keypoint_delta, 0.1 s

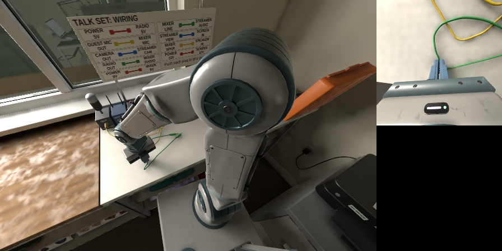R -194 530 258, -4 100 5, 77 0 63, 3. Base. Camera 547, 0 75 66, 100 0 0

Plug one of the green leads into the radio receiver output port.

R497503498504500504497500498 B500500500
